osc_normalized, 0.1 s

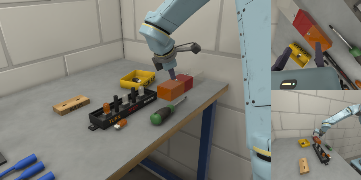R 477 -356 84, 6 -49 -87, -80 50 -33, 72. Camera 87 220 352, 64 -65 -42, -73 -69 -5

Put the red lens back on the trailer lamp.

[-0.024, -0.094, -0.002, -0.078, 0.118, 0.134, -1.00]
